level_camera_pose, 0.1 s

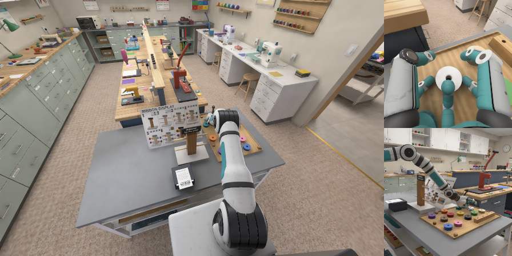R 180 814 938, 11 56 82, 52 67 -53, 60, tips 0 -53 147, 50 -17 147, 24 33 147, 12 -17 94, -38 -13 147. Base. Camera 844, 0 71 70, 100 0 0
R545703484511556582552567447060t500500500i500500500m500500500r500500500l500500500 B500500500

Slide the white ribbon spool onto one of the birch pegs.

R545703484511556582552567447059m498497501l503501501
